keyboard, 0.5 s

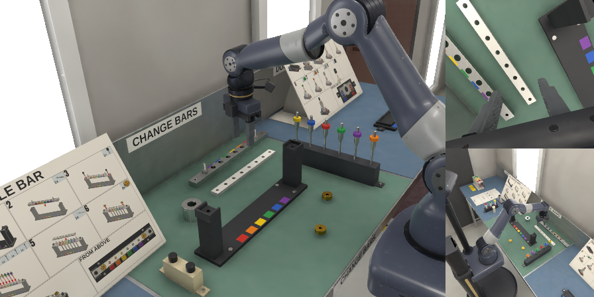R 24 567 1118, 0 100 0, 58 0 -81, 55. Base. Camera 712, -3 47 88, 100 6 0

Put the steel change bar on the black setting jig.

> a29 f69 w100 q15
